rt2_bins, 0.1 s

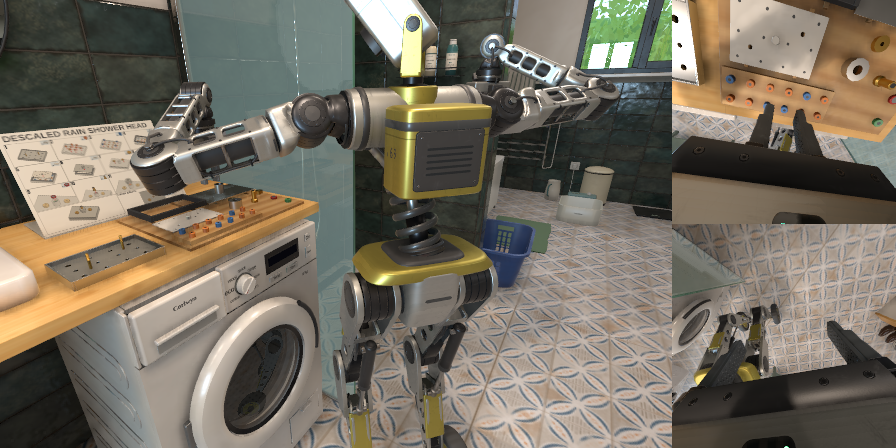R 241 -329 1130, 0 0 -100, 0 -100 0, 110. L 290 454 1028, 0 -1 -100, 65 -76 1, 27. Base. Camera -689 356 1257, 90 -23 -37, -25 -97 -2

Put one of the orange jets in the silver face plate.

0 128 128 128 128 128 128 0 116 136 123 129 128 128 195 128 128 128
